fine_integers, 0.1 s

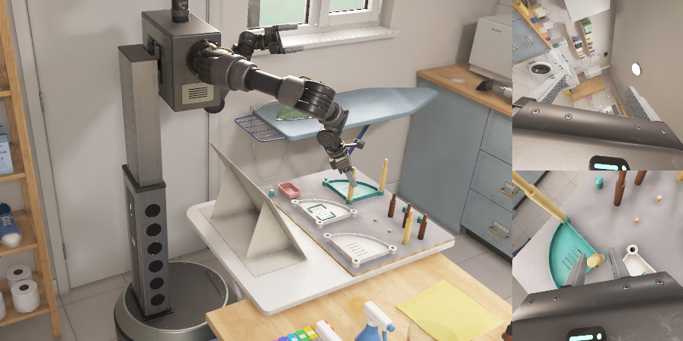R 513 -503 1007, 44 -24 -87, -49 -87 0, 40. L 521 -29 1398, 76 -62 20, -46 -29 84, 110. Base. Camera -623 -1908 2010, 41 77 -48, 89 -44 4
51314,-50297,100726,28226,-7314,7586,3956,52136,-2889,139780,14513,2504,11831,11000,0,0,0

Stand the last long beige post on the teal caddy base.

51183,-50186,103100,28232,-7319,7592,3956,52130,-2886,139783,14516,2504,11829,11000,-1,0,-2
